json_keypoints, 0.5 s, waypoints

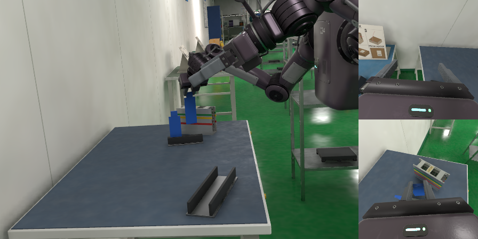R 535 -567 216, 26 -73 -64, -94 -34 1, 27. L 452 318 401, 85 -18 -49, -18 -98 6, 110. Base. Camera 430 1146 502, 9 -97 -23, -99 -7 -8
{"right": {"points": [504.3, -479.6, 291.9, 557.5, -558.8, 215.4, 513.2, -574.7, 215.7]}, "left": {"points": [349.3, 339.6, 459.0, 440.4, 253.8, 404.6, 463.3, 381.5, 396.6]}, "base": [0.0, 0.0, 0.000]}

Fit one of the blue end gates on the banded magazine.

{"right": {"points": [432.8, -574.3, 361.7, 515.4, -618.2, 284.3, 491.7, -646.9, 284.2]}, "left": {"points": [349.5, 339.3, 459.2, 440.5, 253.7, 404.3, 463.3, 381.5, 396.8]}, "base": [-0.2, 0.0, 0.000]}
